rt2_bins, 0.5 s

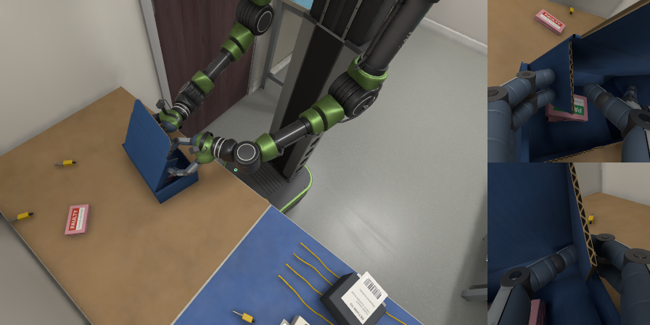R 593 -177 912, 96 -21 -20, -23 -97 -11, 0, tips 0 3 140, 12 16 145, -12 18 145. L 570 -1 950, 78 -42 -47, -24 -89 39, 28, tips 0 24 146, 12 -22 146, -12 -21 146. Base. Camera 706 397 1620, -39 -34 -85, -76 64 10

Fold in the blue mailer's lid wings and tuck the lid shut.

0 122 127 119 118 97 152 255 128 128 128 128 128 128 128 128 128 122 129 116 126 120 122 197 128 128 128 128 128 128 128 128 128 128 128 128
